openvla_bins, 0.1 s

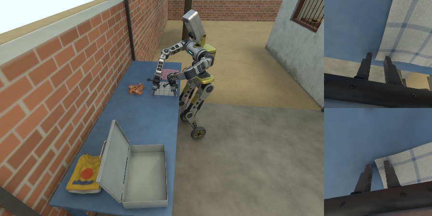R -88 -154 1716, -22 71 67, 12 -66 74, 27. L 138 -140 1694, 26 74 62, 12 -66 74, 27. Base. Camera 1013, -1 -76 -65

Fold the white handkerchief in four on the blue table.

128 129 129 128 128 128 62 128 129 129 128 128 128 62 128 128 128
